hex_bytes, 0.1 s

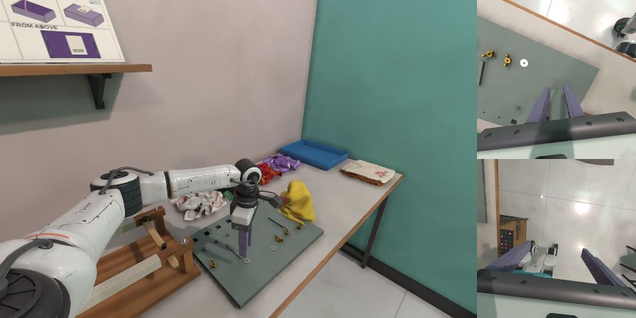R 356 195 27, 0 100 0, 66 0 -75, 128. L 21 528 512, -1 100 -1, -30 -1 -95, 34. Base. Head 49 24. Camera 611, 0 41 91, 100 0 0

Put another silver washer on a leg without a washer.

8008008008008008000008087FD80480180780EBCF800800800800800
